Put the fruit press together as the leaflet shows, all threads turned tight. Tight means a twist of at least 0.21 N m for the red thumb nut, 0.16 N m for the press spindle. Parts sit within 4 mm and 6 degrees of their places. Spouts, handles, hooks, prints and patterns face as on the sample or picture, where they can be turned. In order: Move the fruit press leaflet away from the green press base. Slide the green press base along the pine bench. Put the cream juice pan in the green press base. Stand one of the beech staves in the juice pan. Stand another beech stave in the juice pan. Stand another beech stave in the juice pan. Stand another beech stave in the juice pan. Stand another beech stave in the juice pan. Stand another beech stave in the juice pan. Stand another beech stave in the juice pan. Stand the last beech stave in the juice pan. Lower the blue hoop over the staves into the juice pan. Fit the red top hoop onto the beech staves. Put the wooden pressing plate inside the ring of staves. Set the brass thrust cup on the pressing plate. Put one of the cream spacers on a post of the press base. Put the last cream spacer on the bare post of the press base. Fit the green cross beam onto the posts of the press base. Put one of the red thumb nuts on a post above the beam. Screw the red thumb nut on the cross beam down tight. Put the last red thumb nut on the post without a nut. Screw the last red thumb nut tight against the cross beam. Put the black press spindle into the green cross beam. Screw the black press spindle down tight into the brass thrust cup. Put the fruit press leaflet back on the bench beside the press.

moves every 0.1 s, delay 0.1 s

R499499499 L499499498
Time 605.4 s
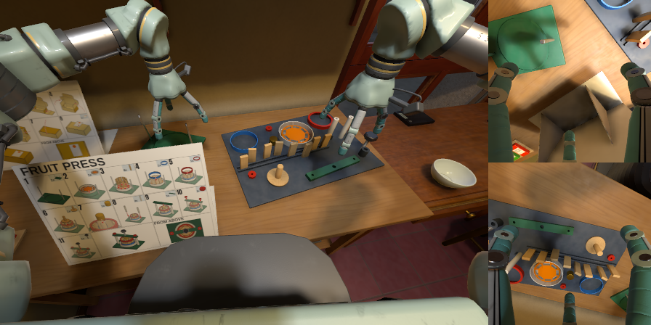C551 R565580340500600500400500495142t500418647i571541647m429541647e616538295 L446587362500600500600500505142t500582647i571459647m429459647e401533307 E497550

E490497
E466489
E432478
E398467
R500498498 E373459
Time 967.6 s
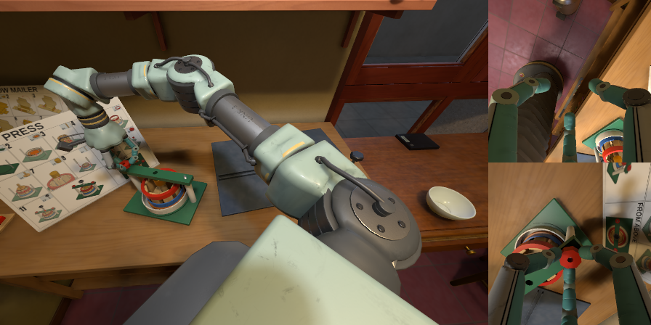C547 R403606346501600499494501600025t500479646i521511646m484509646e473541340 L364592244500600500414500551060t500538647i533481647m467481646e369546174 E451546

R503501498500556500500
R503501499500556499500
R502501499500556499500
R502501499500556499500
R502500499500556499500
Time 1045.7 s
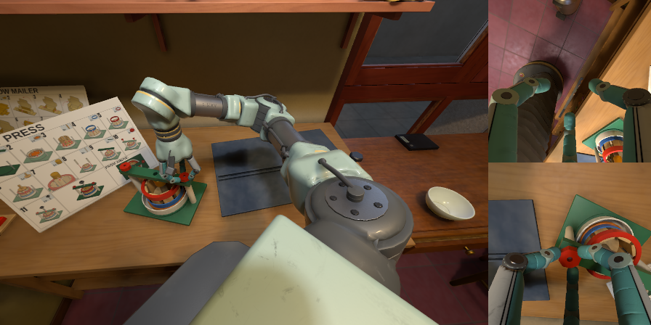C547 R451607335500600500405500530028t500477646i521509647m485514646e514571359 L364593244500600500414500551060t500538647i533481647m467481646e368547175 E451546

R501499499500444501500t500498500
R501498499500441501500
R501498499500441501500m498501500
R501499500501452500500t500499500i500501500m496500500
R501499500501471500500i501502501m496499500
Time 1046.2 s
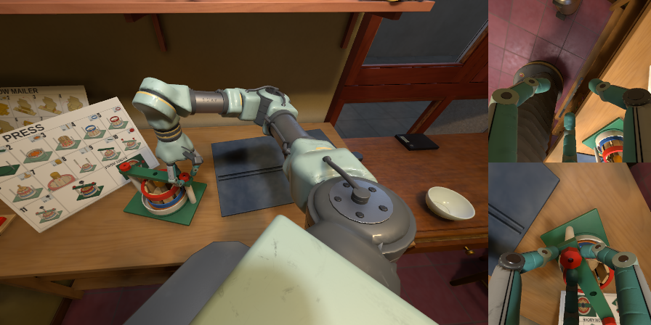C547 R451607335500600499411499455035t500474646i523511646m481516646e516565360 L364593244500600500414500551060t500538647i533481647m467481646e368547175 E451546

Rt500498501m496499500
hold
hold
Rt500501500i499500500m500499500
R501498498t500509500i492496500m507495500
Rt500503499i497499499m502498499
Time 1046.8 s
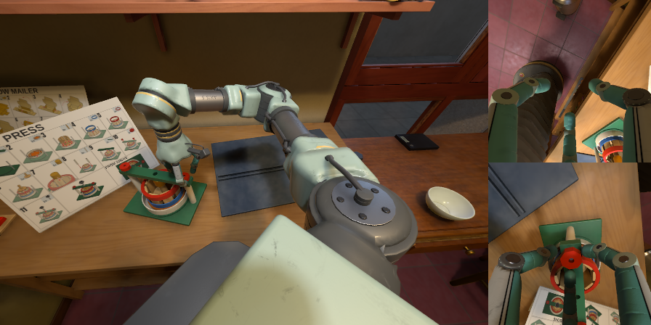C547 R452607335500600500425500434039t500473647i524513647m476514646e516563360 L364593244500600500414500551060t500538647i533481647m467481646e368547175 E451546

Rt500507498i491495497m508495497
R501499499500504500500t500509495i487493493m512493494
R501499499500522500500t500511495i484491492m514492493
R501499500499542500500t500505498i490495496m508495497
R502498500499557500500
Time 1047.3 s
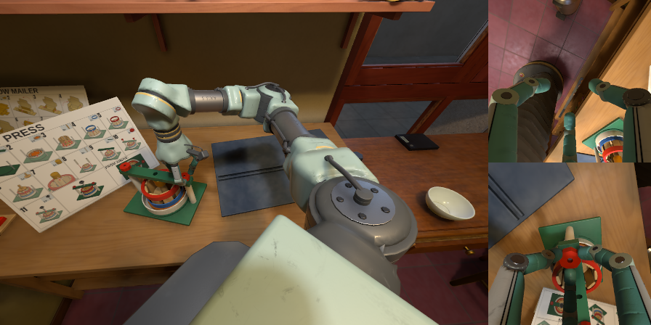C547 R451607335500600500417500444026t500480645i520509645m483512645e516563360 L364593244500600500414500551060t500538647i533481647m467481646e368547175 E451546

R502499499499561500500t500506498i488497495m507491496
R501499499500551500500t500508497i485497494m508491495
R501500499500538500500t500509496i484498493m510490494
R501500500500527500500i485500495m509488494
R501502501500523500500t500504498i491504498m504491497
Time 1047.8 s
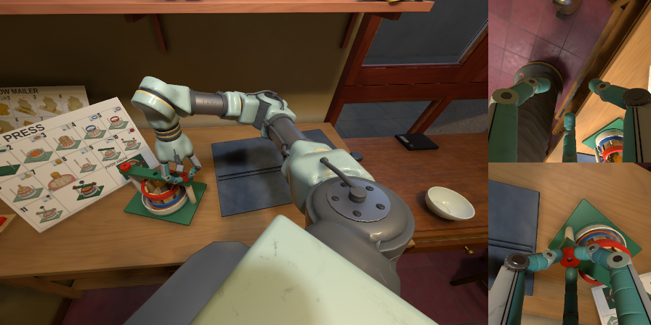C547 R451606335499600500401499513020t500483644i517505644m485512644e515569359 L364593244500600500414500551060t500538647i533481647m467481646e368547175 E451546

R502503501500522500500t500498501i495502499m503495498e496511497
R501500500500496500500t500499501i494501499m504495498
R502500500500489500500t500501500i493500498m505495498
Ri492500497m505494497
Rt500503499i491498496m508495496
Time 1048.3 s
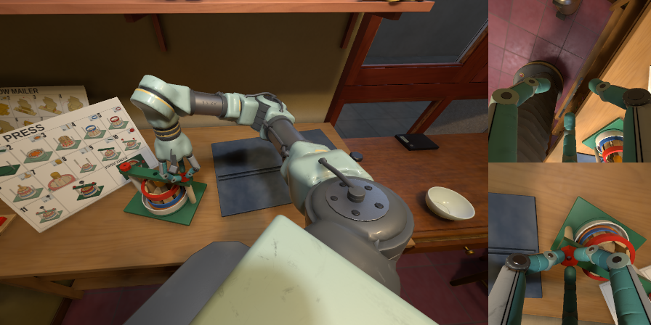C547 R451606335499600499402499521018t500484643i516506644m484510644e514570359 L364593244500600500414500551060t500538647i533481647m467481646e368547175 E451546

Ri490497496m509494496
R502501500500500500500t500504498i489497495m510494495
R502501500500505500500t500505498i488496494m511493494
R502501500500509500500t500506497m512492493
R502501500500513500500i486495493m513492493
R502501500500514500500t500507496i485495492m513491492
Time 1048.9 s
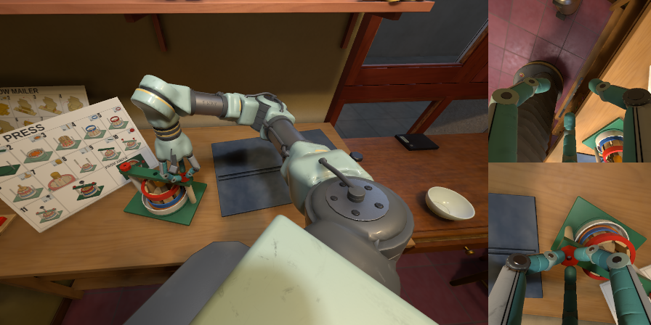C547 R451606335499600500403499525018t500484643i516506644m485510644e514570359 L364593244500600500414500551060t500538647i533481647m467481646e368547175 E451546

R502501499500515500500t500508496i483495491m513490491
R502501499500513500500t500509496i482495491m514489491
R501501499500509500500t500510495i481494490m515487490
hold
Rt500511494i479494488m516485488
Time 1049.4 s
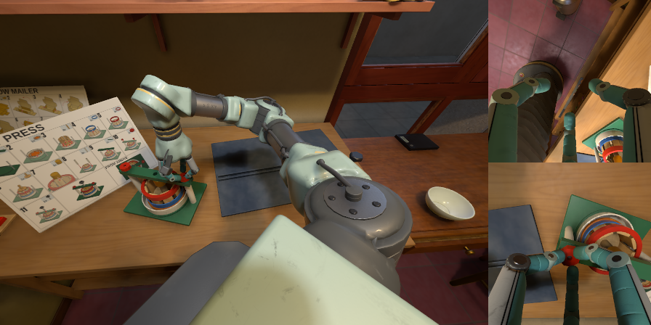C547 R451606335499600500410499543019t500484643i518504644m487513644e513573358 L364593244500600500414500551060t500538647i533481647m467481646e368547175 E451546

hold
Rt500513493i477493487m517484487
R501499499t500514493i476493486m518484486
Rt500514492i475492485m519483485
hold
Rt500516491i473491483m521483483
hold
Rt500517490i472490482m523482482
Rt500518490i471490481m523481481
Rt500519489i470489480m524481480
Rt500519488i471487479m525481479
Rt500515491i475490484m521484484
R501500499500500500500t500503498i489498495m507492495
R501501499500487500500t500491503i504506502m493500502
R501501499500468500500t500488504i508508503m489503503
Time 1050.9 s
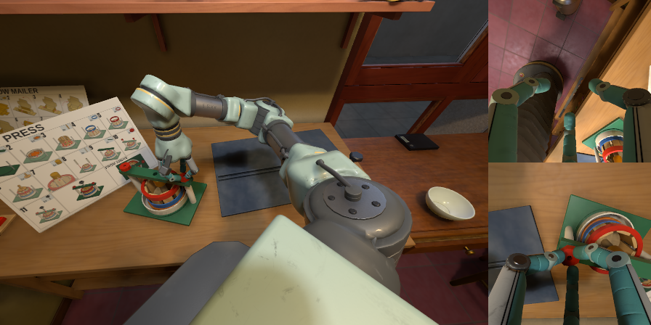C547 R451606335499600500410499543019t500484643i518504644m487513644e513573358 L364593244500600500414500551060t500538647i533481647m467481646e368547174 E451546

R502500499501451500500t500486504i510510503m487503503
R502500500501443500500t500490502i505507502m486503503
R501499500501440500500t500497501m494501501
R501499500500441500500t500501500m499500500
R501499499500454501500m502500500
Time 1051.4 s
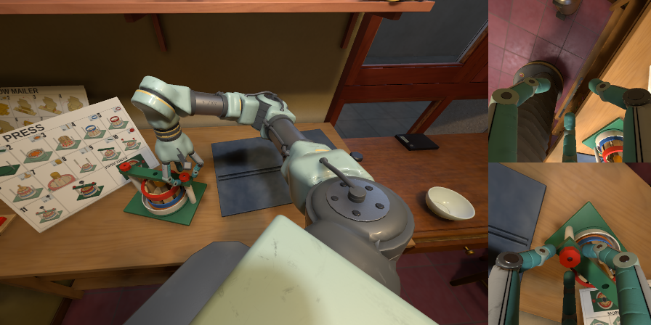C547 R451606335499600500402499482043t500470647i525514647m473514647e515568359 L364593244500600500414500551060t500538647i533481647m467481646e368547175 E451546

R501498499500473501500
Rm502499500
R501498500500498500500
R501499500
Rt500502500i498499500m502499500
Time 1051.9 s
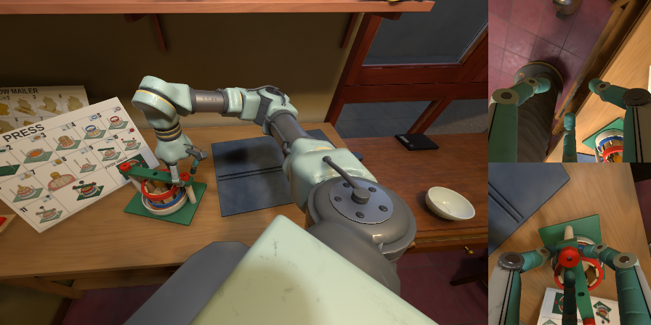C547 R451606335499600500417499444041t500472647i525514647m475514647e516565360 L364593244500600500414500551060t500538647i533481647m467481646e368547175 E451546

R501500500t500511500i491495500m505497500
R502501500t500506500i491494500
Rt500506500i495497500m505497500
R502500500500501500500t500501500i499499500m505497500
R501500500500513500500t500504498i494496497m505498498
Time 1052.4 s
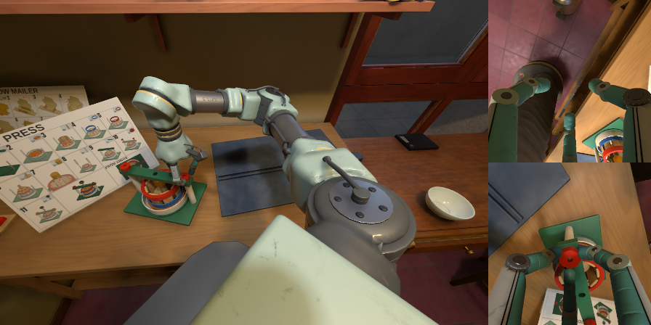C547 R452607335499600499417499444028t500479647i519511648m480512647e516566360 L364593244500600500414500551060t500538647i533481647m467481646e368547175 E451546

R501500500500531500500t500509496i488492494m510494495
R501500500500546500500t500513494i482489490m516490491
R502500499500553500500i482491491m513490492
R501500499499554500500t500513494i478493490m512491493
R501499500500493500500i477496490m510490494
